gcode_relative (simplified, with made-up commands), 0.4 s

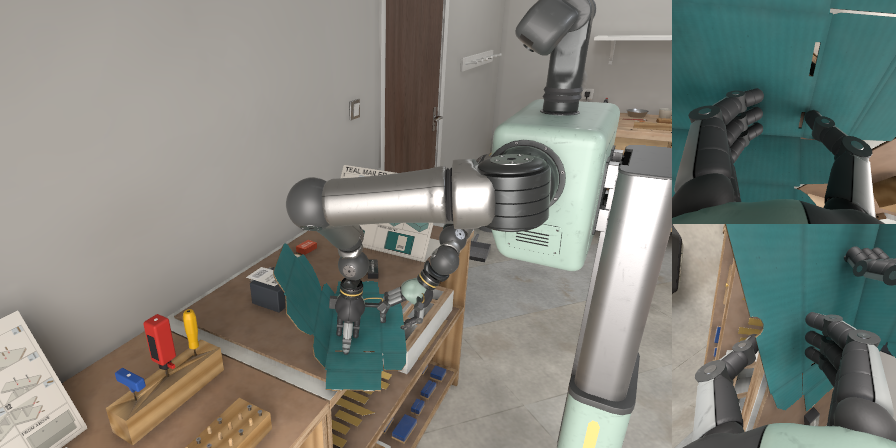R 415 -58 841, 50 27 -82, 73 38 57, 50, tips 0 -35 145, 23 33 146, 0 33 147, -23 33 146. L 477 101 851, 9 2 -100, -47 88 -2, 49, tips 0 34 145, 23 -31 146, 0 -33 146, -23 -33 146. Base. Camera -87 993 1654, 50 -77 -40, -84 -54 -3

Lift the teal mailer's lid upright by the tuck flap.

T1 G91 G1 X14.2 Y2.2 Z20.2 A-4.4 B9.1 C0.2 S50.0
T2 G91 G1 X0.3 Y0.1 Z-0.2 A0.0 B0.0 C0.0 S50.0
T2 M100 (index) 0.0 -2.2 0.8
